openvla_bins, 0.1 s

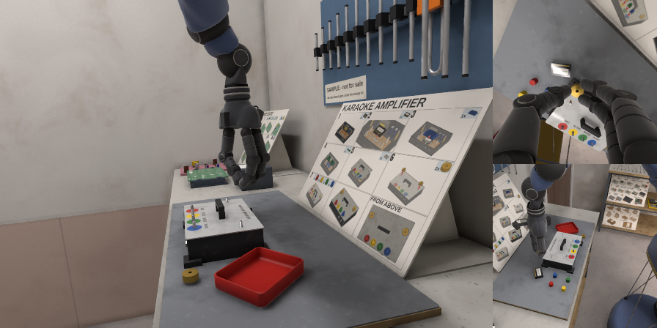R -8 31 716, 7 98 16, 71 6 -70, 12, tips 0 -17 177, 15 18 178, -15 17 178. Base. Camera 252, -7 -98 -16

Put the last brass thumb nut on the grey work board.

133 128 132 131 161 134 0 128 128 128 128 128 128 128 128 128 128 128 128
